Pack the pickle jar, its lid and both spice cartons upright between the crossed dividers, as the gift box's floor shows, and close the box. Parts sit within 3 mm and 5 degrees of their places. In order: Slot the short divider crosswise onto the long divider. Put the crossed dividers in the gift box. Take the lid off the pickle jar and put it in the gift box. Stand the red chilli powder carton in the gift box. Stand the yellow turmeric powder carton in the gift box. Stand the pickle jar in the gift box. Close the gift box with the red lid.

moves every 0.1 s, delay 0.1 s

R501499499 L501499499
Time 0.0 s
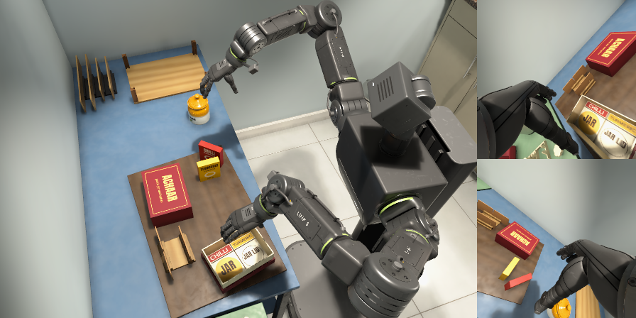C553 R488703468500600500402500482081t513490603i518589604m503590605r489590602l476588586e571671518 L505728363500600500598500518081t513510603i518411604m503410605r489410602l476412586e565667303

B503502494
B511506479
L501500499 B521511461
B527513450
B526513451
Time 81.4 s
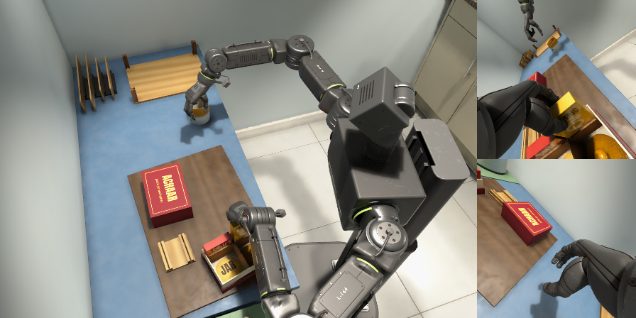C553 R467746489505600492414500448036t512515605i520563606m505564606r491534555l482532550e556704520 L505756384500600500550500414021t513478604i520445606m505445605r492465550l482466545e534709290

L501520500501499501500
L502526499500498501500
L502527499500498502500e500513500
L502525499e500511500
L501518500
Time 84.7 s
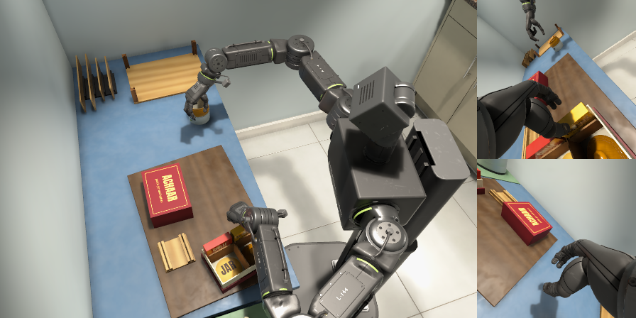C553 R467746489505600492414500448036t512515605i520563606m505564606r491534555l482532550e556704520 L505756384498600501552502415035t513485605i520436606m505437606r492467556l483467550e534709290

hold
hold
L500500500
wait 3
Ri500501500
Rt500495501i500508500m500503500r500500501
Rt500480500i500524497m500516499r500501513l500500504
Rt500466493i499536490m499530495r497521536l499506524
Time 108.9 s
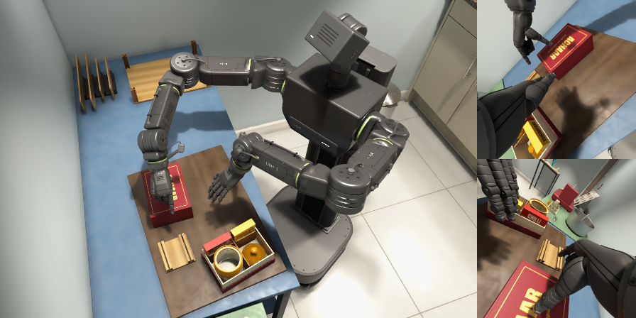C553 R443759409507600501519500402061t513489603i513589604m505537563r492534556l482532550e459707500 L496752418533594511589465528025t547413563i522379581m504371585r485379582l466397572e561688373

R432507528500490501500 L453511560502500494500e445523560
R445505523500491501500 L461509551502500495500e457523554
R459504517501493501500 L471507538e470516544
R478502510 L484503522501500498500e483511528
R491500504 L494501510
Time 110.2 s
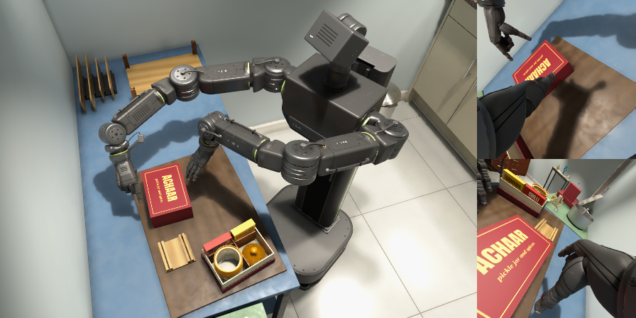C553 R419762418507600502530500405061t513489603i513589604m505537563r492534556l482532550e459712490 L479756439541590513586457527025t547413563i522379581m504371585r485379582l466397572e543696394

hold
hold
hold
R503505500 L501506500
R504513500 L501513499500500501500
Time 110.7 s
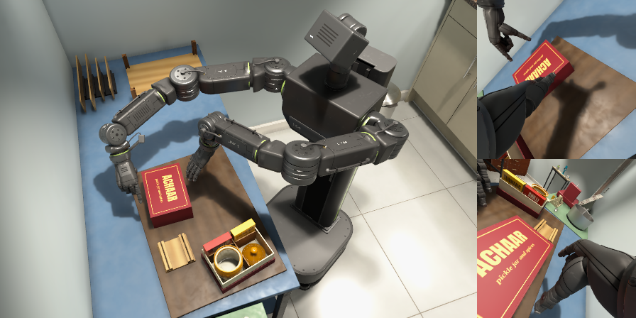C553 R420762417507600502530500405061t513489603i513589604m505537563r492534556l482532550e459712490 L479756438541591513586457527025t547413563i522379581m504371585r485379582l466397572e543696394

R504523500 L500522499e497519499
R503529500 L500528499e497527498
R503529500 L500529499e497533498
R504526501 L499526499e497532500
R507517502 L497517498
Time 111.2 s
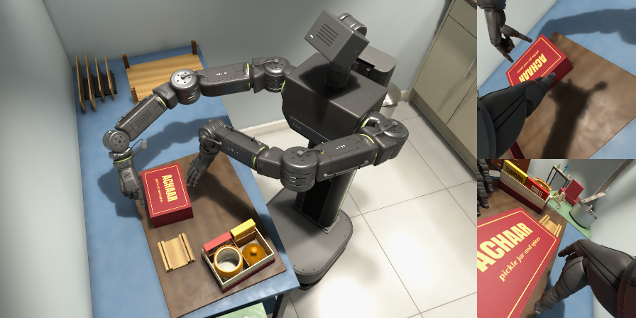C553 R420772417507600502530500405061t513489603i513589604m505537563r492534556l482532550e459717490 L479766438540591513586458527025t547413563i522379581m504371585r485379582l466397572e542706393

R510509503 L495509498
R510503503 L495503498
R509500503 L495500499
hold
hold
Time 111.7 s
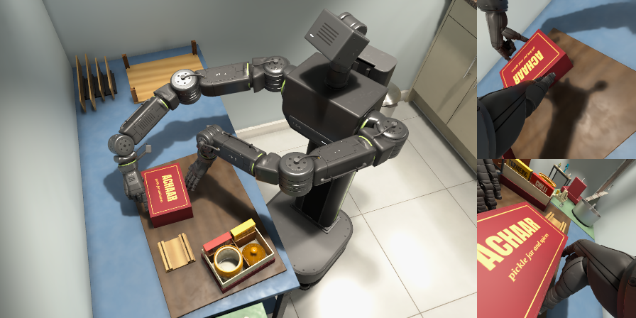C553 R423775418507600502530500405061t511490603i512589604m505537563r492534556l482532550e459717493 L477770438540591513586458527023t547413563i522379581m504375590r485379582l466397572e542709395

Rt503500500 Lm500495495
Rt504500500i502501500 Lm500494494
Ri503501500 Lm500493493r500499498
Rt505499500 Li501499499r500498498
R503497500t505498500 L500497498
R503494500i503500500 L500494498
R503484500 L500484498
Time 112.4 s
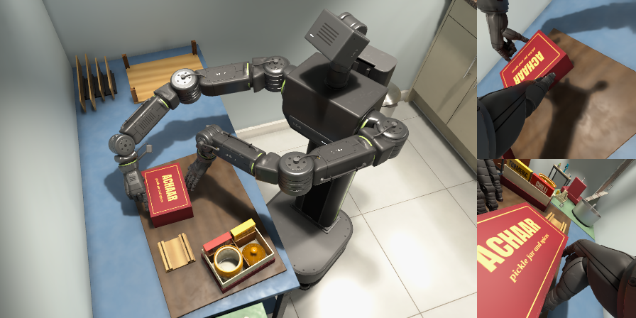C553 R423775418507600502530500405060t511490603i512589604m505537563r492534556l482532550e459717493 L476769437540591513586458527023t547413563i522380582m504375590r485379583l466397572e542709395

R503472500t505499500i503501500 L500471499i500499498m500493492
R504459501i503502500 L500458499m500492491r500498497e501473502
R504449501t506499500 L501448500m500491490e503464503
R505445500 L502443497500501501500m500491489e505458503
R507445499499502500500 L505443493500503501500i500499499m499490487r499497496e508458500
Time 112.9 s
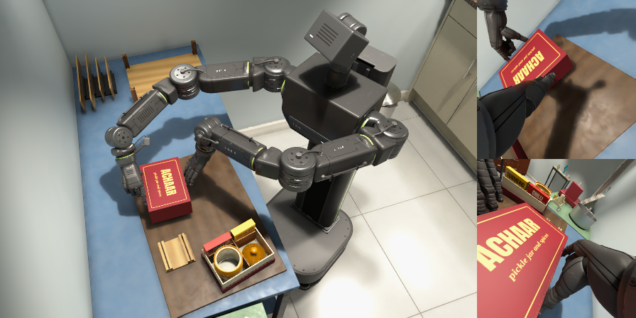C553 R423762418507600502530500405061t512489603i513590604m505537563r492534556l482532550e459711495 L477756437541590513586457527022t547413563i523380582m504375591r485379583l466397572e542698395

R513454495500506500500i503500500 L512452482500507501500r500498497e515460489
R521467490500512500500 L523465467500512502500m500489485e525467471
R530481485500517500500t506499500 L533479451500517502500r500497497e534478455
R536491481500521500500 L539488440499521502500m500488484e542480450
R541496479499523500500 L542494434499524501500m500488483e547479453
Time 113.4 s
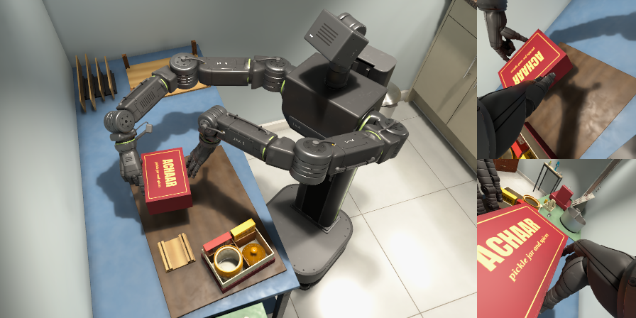C553 R428747415507600501516500401060t512490603i513588604m505537563r492534556l482532550e459704500 L485742426542590507589457515023t547413563i522380581m503375591r485379582l466397572e553686383

R543498479499524500500 L541496432499525501500m500488483e548485456
R545498480499524500500 L539497433500525501500m500488482e549493458
R546498480499524500500 L537497433500525501500m501488482e548497463
R547499479499524500500 L534497433500525501500m501487481e546502467
R548499478499524500500 L532496433500525502500m501487481e544506471
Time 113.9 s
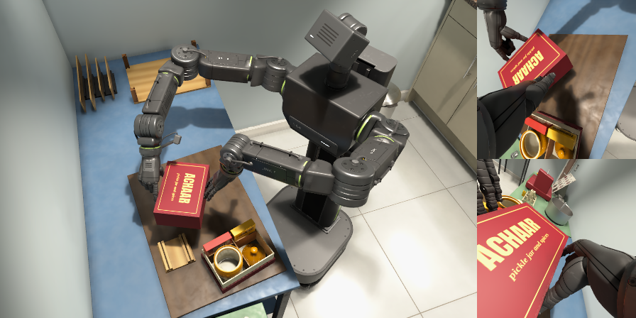C553 R446746406507600499478500402060t512489603i513588604m505537563r492534556l482532550e459698503 L503741395542590491588457481023t547413563i522379581m503374590r485378582l466397572e574682366

R549499477500524500500i502500500 L530497434500525502500m501487480e540505477
R550499477500524500500i502499500 L528497435500525502500e536505481
R550499476500524501500i503498501 L526497436500525502500e531501487
R551499476499524501500t507499500i503498501 L524497437500525502500m500488481e526500490
R551499475499524501500i503497501 L522497439501525502500m500488481e519499494
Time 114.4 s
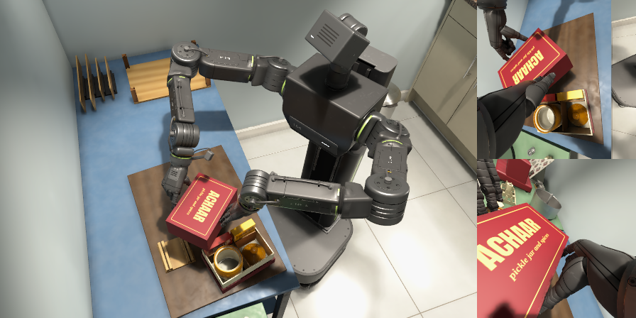C553 R463746398506600497449500414060t512489603i512587604m505537563r492534556l482532550e461692492 L514741370538590478578457454024t547413563i522379581m504374589r485378581l466397572e589683358

R551499475499524501500i503496501 L520497442501524502500m500489482e513498496
R546499477500521501500i503496501 L516496450500522502500i500500501m500489483r500499499e508501497
R538499482500516500500i503497501e515487457 L511496462500517502500m501490483e503501499
R526499488500510500500t506501500i503497501e513488470 L507497477500512501500m501490484e500501500
Ri503496501e509491482 L502497490i500500499m500491484
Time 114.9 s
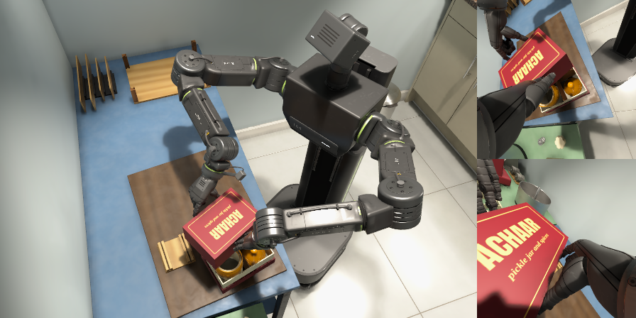C553 R481746389505600495426500433059t513488603i513583605m505537563r492534556l482532550e466686475 L521741348529590468561457434024t547413563i522379581m504374589r485377581l466397572e593683357

L500497499i500499498r499498498
Rt504502500i503496501 Lm500491485
Ri503496502 Li500499499m499488482
Ri503496502 Lm499490485r499500499
Ri503495501 Lm499487481
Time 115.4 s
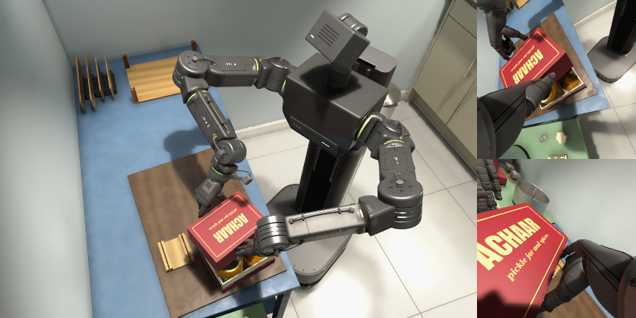C553 R482747388504600495424500435057t514489603i513581606m505537563r492534556l482532550e467685474 L521741345528590467558457431023t547413563i522380582m505374586r485377580l466397572e593683357

Rt503502500i503495501 Li500498498m498489487
Rt504503501 Lm498488485r500499498
Ri503498501 Lm497489487r500499499
R503498499t503503501 Lm497489487
Rt505503501
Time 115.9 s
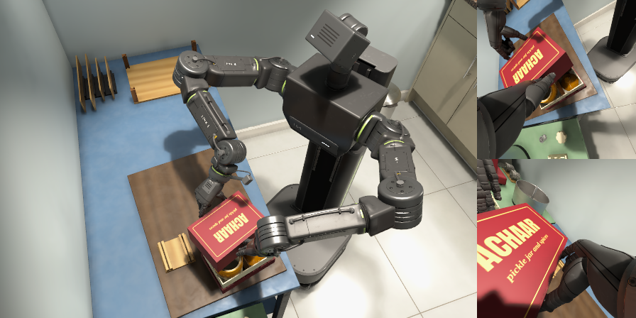C553 R482747388504600495424500435056t514490603i513580606m505537563r492534556l482532550e467685474 L521741345528590467558456431024t547413563i522379581m505373586r485379583l466397572e593683357

Rt505502500i504497501 Lm497489485r500498498
Ri504497501 Lm497489485
Ri504498501
Rt503501500
Lm498488484
Ri503498500 Lm498488483
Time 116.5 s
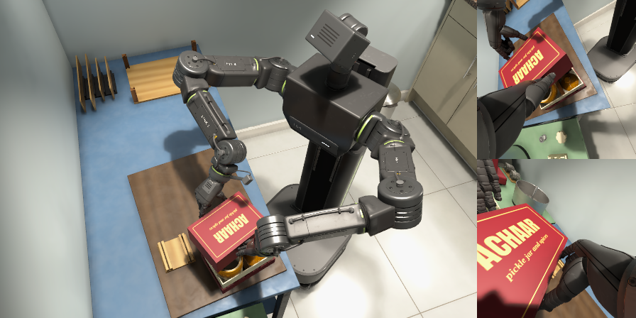C553 R482746388504600495424500435055t515492603i513581606m505537563r492534556l482532550e467685474 L521741345528590467558456431024t547413563i522379581m504373588r485378582l466397572e593683357

Rt502501500
Ri503499500 Lm497489483
Rt502501500 Lm497487480
Rt502501500 Lm498487479
Rt504501500i503498501 Lm498486478
Rt503501500 Lm498487479
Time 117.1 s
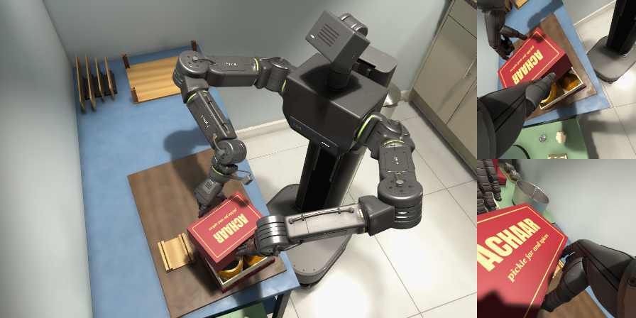C553 R482746388504600495424500435053t513494603i513582605m505537563r492534556l482532550e467685474 L522741345529590467558456431025t547413563i522379581m504372588r485378582l466397572e593683357

Ri503497501
Ri503496501 Lm498488481
hold
Ri503496501 Lm498489482
Lm498489483
Lm498488482
Ri503496501 Lm497487481
Lm497487482
Ri504495501
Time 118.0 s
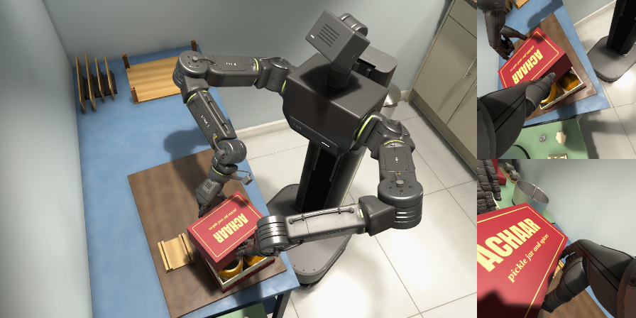C553 R482746388504600495424500435052t513494603i512581605m505537563r492534556l482532550e467685474 L522741345529590467558456431025t547413563i522379581m504372585r485378582l466397572e593683357

hold
Lm498489483
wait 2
Lm498488482
Ri504496502 Lm498487482
hold
Rt504500500
Lm497488483
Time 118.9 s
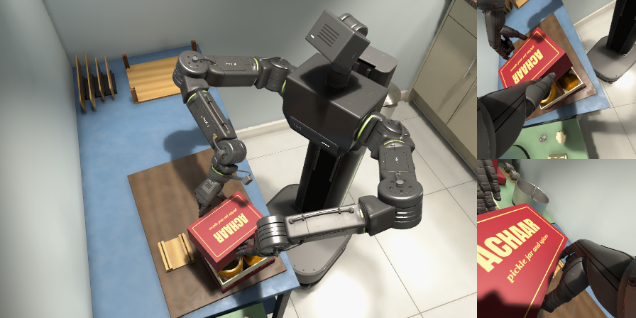C553 R482746388504600495424500435052t514494603i513580606m505537563r492534556l482532550e467685474 L522741345529590467558456431025t547413563i522379581m504372587r485378582l466397572e593683357

Ri504497501 Lm496488482
Ri504498500 Lm496488481
Ri504499500 Lm496488481
R504499499500500500500i504500500 L498497503
R509499496500502500500e507494489 L500497497501503502500
R516499492500506500500e513487480 L503497489501506502500m497487480e498502500
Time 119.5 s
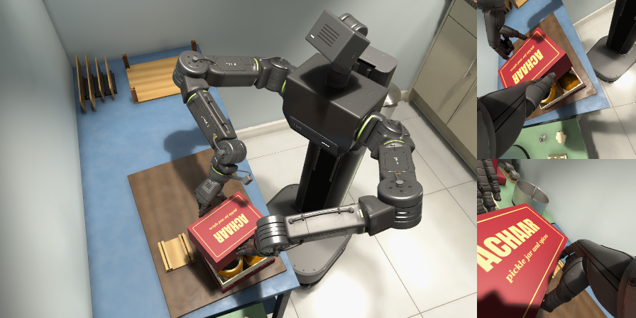C553 R482746388504600495423500436052t514494603i513580606m505537563r492534556l482532550e467685473 L522741345529590467558456431025t547413563i522379581m504373588r485378582l466397572e593683357

R524500487499509500500e521481470 L505497480501510502500e496501501
R530502484499511500500e526481464 L507499474501511501500m497487479e494502501
R525509486499509500500i503499500e522489468 L505505479501510501500m497486478
R516515491 L502513489
R508521496500502500500 L499519498
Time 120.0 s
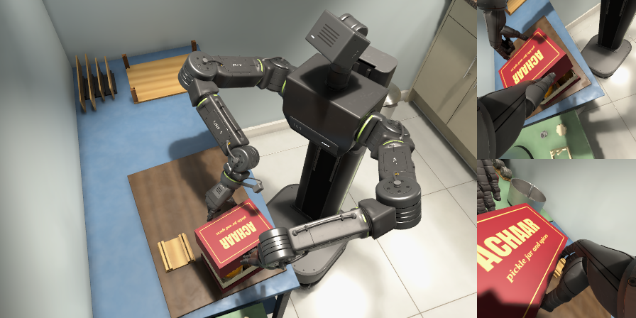C553 R491748383504600493416500446052t514495603i513581606m505537563r492534556l482532550e475679462 L524742336524590463549456425025t547413563i522379581m503372587r485378582l466397572e592684357

R504523499i503499501 L498521503m498486478
R502520499 L498518505
R503515499i503498501 L499513505m498487478
Rt504499500 Lm498487478
R503503499
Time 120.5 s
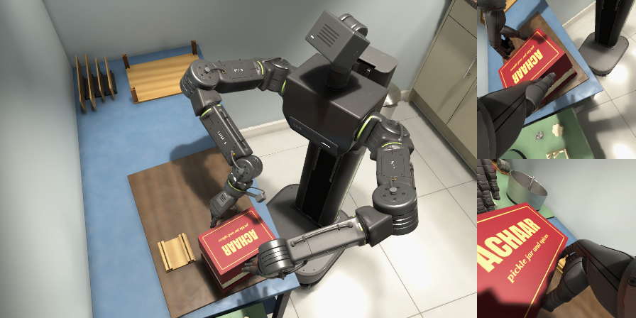C553 R491756383504600493415500447052t513495603i513581606m505537563r492534556l482532550e475683460 L524750335524590463548456424025t547413563i522379581m503371586r485378582l466397572e592688356

Ri504498501 L498499505m498487477
hold
hold
Lm498487476
Lm498487477
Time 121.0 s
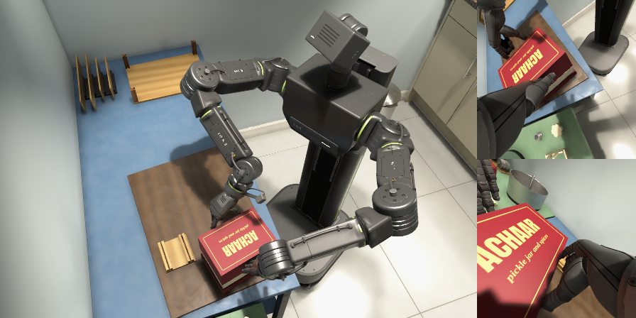C553 R492757383504600493415500447052t513495603i513581605m505537563r492534556l482532550e475683460 L524751335524590462548455424025t547413563i522379581m504371586r485378582l466397572e592688355

hold
Ri504499500
hold
Lm497487476
hold
Rt504499500i504499501
hold
Ri504498501
Ri504497501
Lm498487477
Lm498487478
hold
Lm498488479
hold
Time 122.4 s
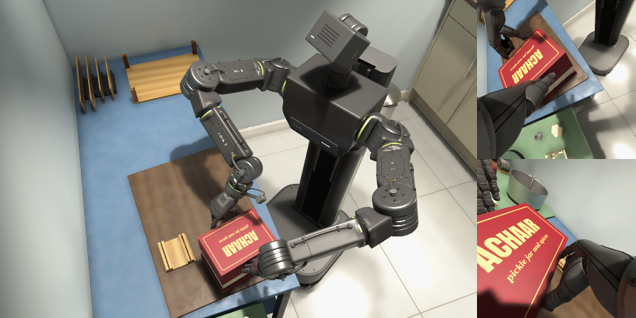C553 R492757383504600493415500447052t513494603i513581606m505537563r492534556l482532550e475683460 L524751335524590462548456424025t547413563i522379581m504372586r485378582l466397572e592688355

Lm498488480
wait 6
Lm498487481
hold
hold
Lm497488482
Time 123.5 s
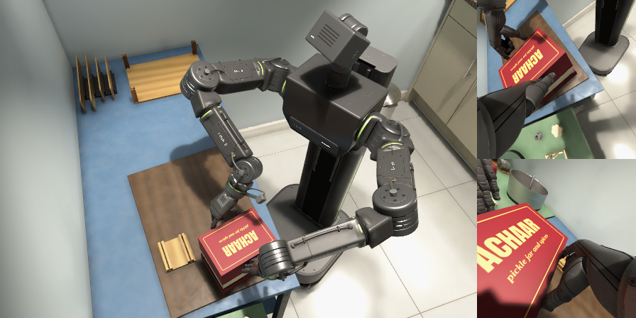C553 R492757383504600493415500447052t513494603i513581606m505537563r492534556l482532550e475683460 L524751335524590463548456424025t547413563i522379581m504372586r485378582l466397572e592688355

hold
Lm497488481
Lm498487480
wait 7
L498497504m497487480
L498497503
R503500499i503499501 L498498503501501501500
R503501498 L498499503m497488479
R503502498 L498500503
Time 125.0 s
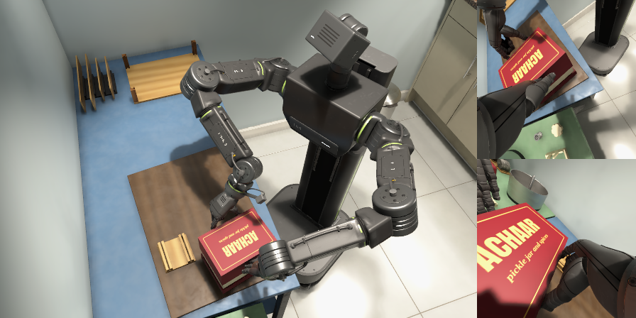C553 R492757383504600493415500448052t514494603i513581606m505537563r492534556l482532550e475683459 L524751334524590462547456424025t547413563i522379581m504371586r485378582l466397572e591688355

R502503498 L498501504
R502505499t503500500i504498500 L498503505m497488481
R502506499i504499500 L498504505m497489481
R502506499t504500500i504500500 L498504505
R502506500 L498504504m498487479
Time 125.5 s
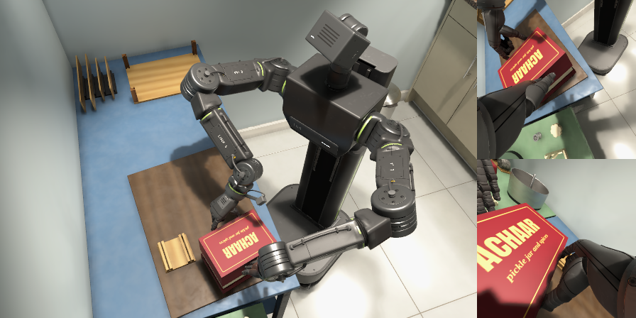C553 R492759383504600493415500447052t514495603i513582605m505537563r492534556l482532550e475685459 L524753334524589462547455424025t547413563i522379581m503372586r485378582l466397572e591689355

R502504499500500500500t503499500 Lm498487478
hold
Ri503498501 L498498505m498488480
Ri504498501
Ri504497501 Lm498489480
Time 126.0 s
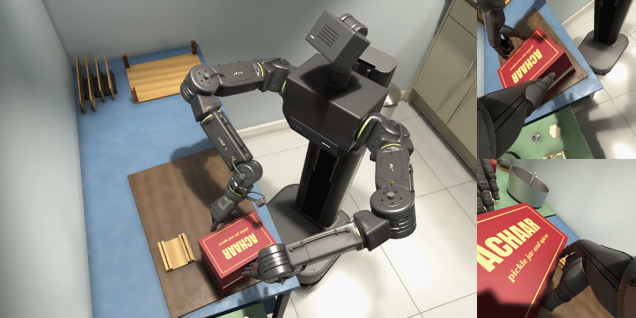C553 R492761383504600493415500448052t513495603i513582605m505537563r492534556l482532550e475686458 L524755334524589462547455424025t547413563i522379581m503371585r485378582l466397572e591690355

Lm498488479
Lm498488480
hold
Ri503498501 Lm498486478
hold
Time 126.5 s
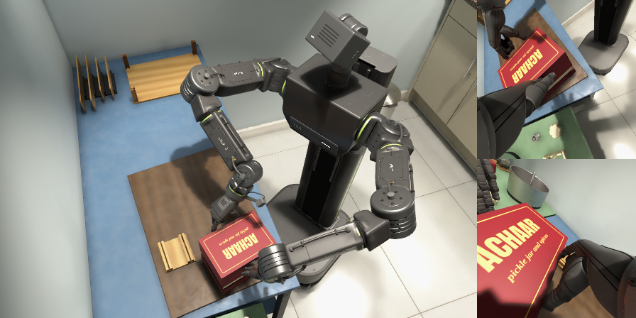C553 R492761383504600493414500448052t513494603i513582606m505537563r492534556l482532550e475686458 L524755334524590462547455424025t547413563i522379581m504371585r485378582l466397572e591690355

Lm498488480
Lm498489482
Lm498489481
Lm498488480
Ri504498500
Ri504499500
Lm498488481
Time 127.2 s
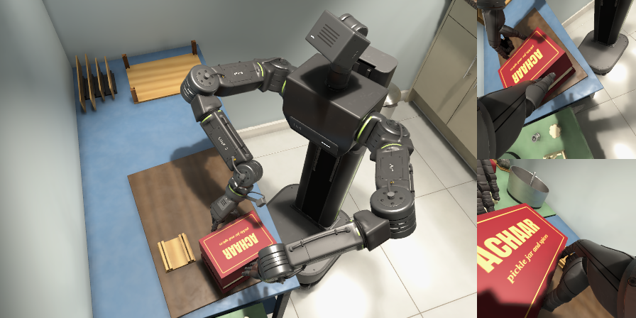C553 R492761383504600493415500448052t513494603i513581605m505537563r492534556l482532550e475686458 L524755334524589462547455424025t547413563i522379581m504371585r485378582l466397572e591690355

hold
hold
Ri503498501
hold
Ri503497501
hold
hold
Rt504500500i503497501
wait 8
Lm497488481
hold
hold
hold
hold
hold
hold
hold
R502500499
R502504500 L498502504
R502510500e502504495 L498507504
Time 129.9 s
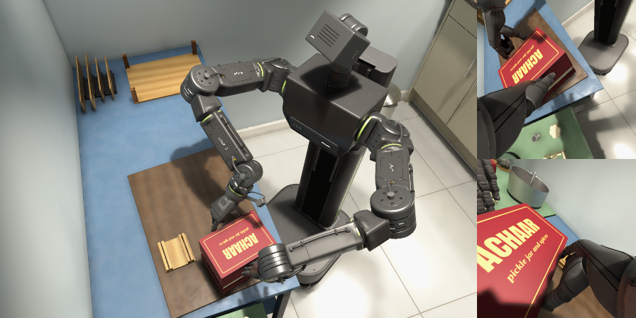C553 R492761383504600493415500448052t513494603i513581606m505537563r492534556l482532550e475686458 L524755334524590462547455424025t547413563i522379581m504371586r485378582l466397572e591690355

R502515500 L498513504e494506500
R502517499 L498515504
R502515499 L498513504
R502510499 L498509505
R503505499
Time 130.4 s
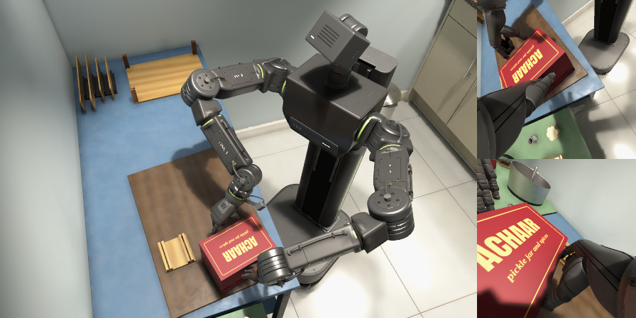C553 R492767383504600493415500448052t514494603i513580606m505537563r492534556l482532550e475689456 L524761334524589462547455424025t547413563i522379581m504371585r485378582l466397572e590692355

Lm498489482
L498498504
Lm498489483
hold
hold
hold
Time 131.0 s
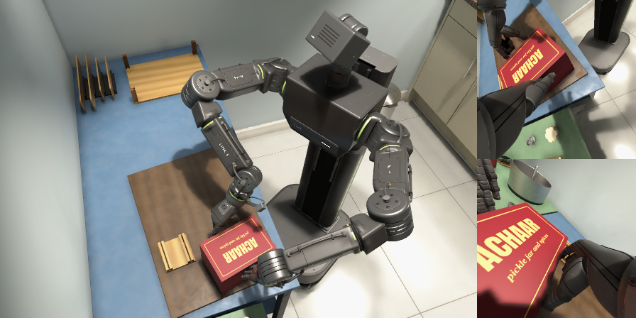C553 R492768383504600493415500448052t514494603i513580606m505537563r492534556l482532550e475689456 L524762334523590462547456424025t547413563i522379581m504371586r485378582l466397572e590693355

hold
Lm498489484
Lm497489485
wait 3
R501500501t504500500 L501498500501500500500
R500500503 L503498496m497490485
R498500506t503500500 L507497489
R496500509 L510494484501500501500m498493489
R493499514500500500500i501499500 L512482483m499496495
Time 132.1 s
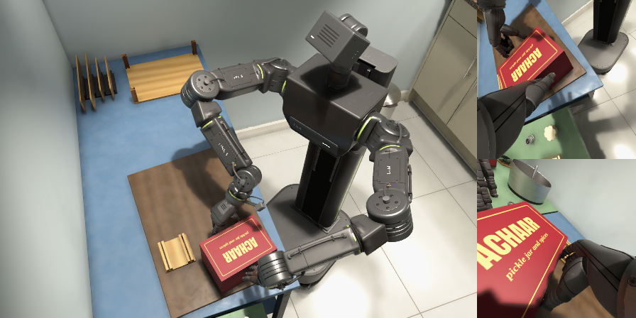C553 R491768384504600493415500448051t516494603i515579606m505537563r492534556l482532550e474689457 L525762332524590463546456423028t547413563i522379581m502365576r485378582l466397572e591694354

R490495518t497497501i498506499 L512467484m501503506e506489501
R489481520t496496501i497510498 L510447488m502507512e504479504
R490464518t497496500i498509498 L507434491m502507511e497464512
R492445515i499505498e498468528 L505434494m501504505e490456519
R494434512e502465529 L504444496e484455524
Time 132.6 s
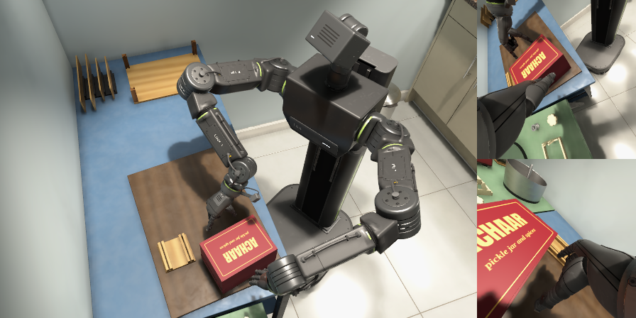C553 R487761390504600493415500448060t513490603i513588604m505537563r492534556l482532550e471683467 L529744325523590464547457423026t547413563i522379581m503369583r485378582l466397572e592683357

R496437509e504468526 L503463498e486469519
R497448507e504476520 Lm500499498e490484511
R499467504 Lm500499498
Lm500499499
Lm500498498
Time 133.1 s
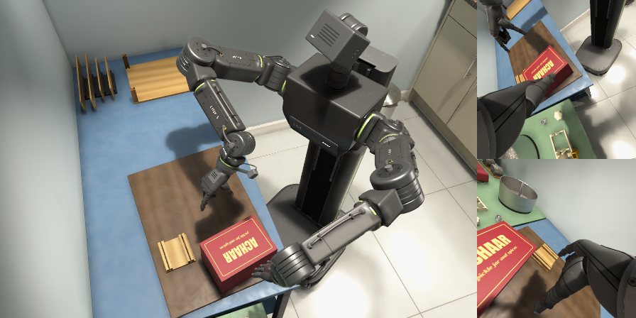C553 R486740393504600493415500448061t513490603i513589604m505537563r492534556l482532550e472673475 L530733324523590463547457423025t547413563i522379581m503372588r485378582l466397572e589675362

hold
Lm500498497
hold
hold
Lm500499498
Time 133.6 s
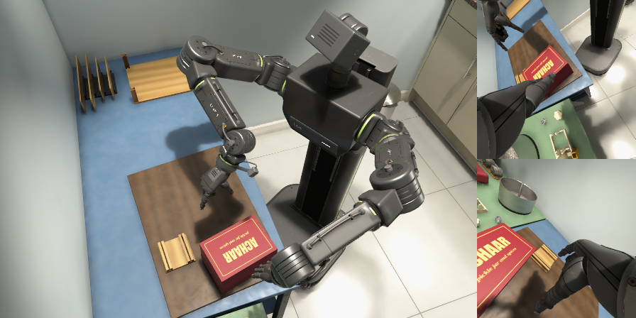C553 R486739393504600493415500448061t513490603i513589604m505537563r492534556l482532550e472673475 L530733324523590463547457423025t547413563i522379581m503372587r485378582l466397572e589675362

R499500501 L500499503m500499499
R499500502
R499500502 L500499503m500498497
hold
Lm500498498
Lm500499498
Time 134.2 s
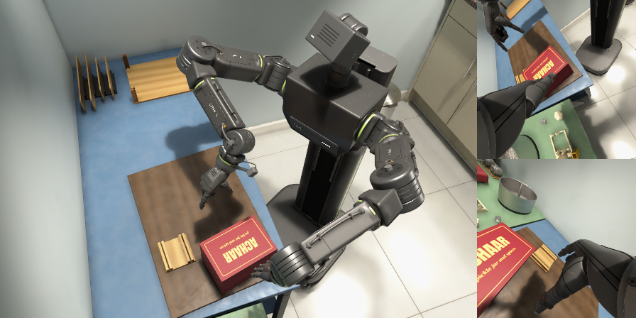C553 R485740393504600493415500448061t513490603i513589604m505537563r492534556l482532550e472673475 L530733325523590463547457423025t547413563i522379581m503372587r485378582l466397572e589675362

hold
Lm500499498
hold
Lm500498497
hold
hold
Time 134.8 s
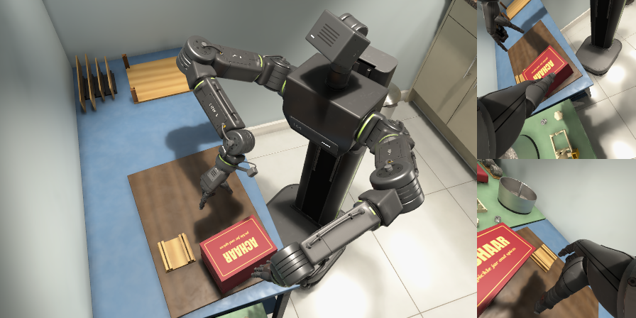C553 R485740393504600493415500448061t513490603i513589604m505537563r492534556l482532550e472673475 L530733325523590463547457423024t547413563i522379581m503373589r485378582l466397572e589675362

hold
hold
hold
hold
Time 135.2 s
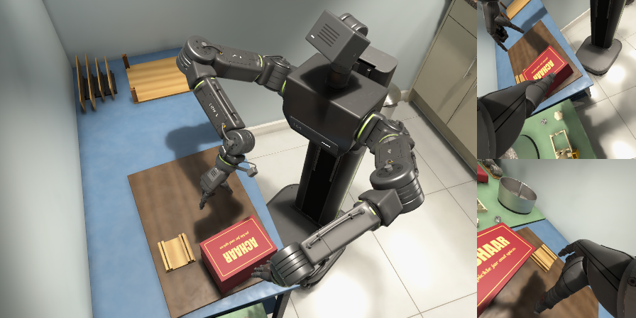C553 R485740393504600493415500448061t513490603i513589604m505537563r492534556l482532550e472673475 L530733325523590463547457423024t547413563i522379581m503374589r485378582l466397572e589675362

hold
hold
hold
hold
hold
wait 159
done
